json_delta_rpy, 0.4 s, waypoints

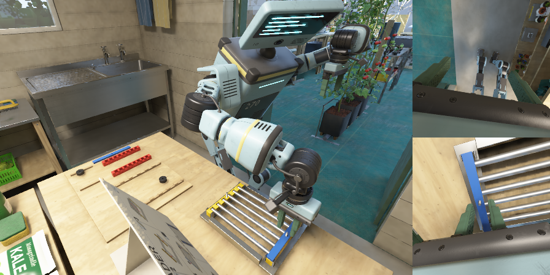R 596 -412 77, 0 0 -100, -99 -16 0, 27. L 352 175 275, 0 0 -100, 0 -100 0, 110. Base. Camera 782 -807 597, -70 50 -51, 59 81 -2

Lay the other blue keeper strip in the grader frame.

{"right": {"position": {"x": -75.7, "y": -25.7, "z": 23.2}, "rotation": {"roll": 0.0, "pitch": 0.1, "yaw": 0.0}, "grip": 0.29}, "left": {"position": {"x": -0.4, "y": -0.2, "z": -0.1}}, "base": {"forward": 0.0, "left": 0.1, "turn_left": 0.0}}
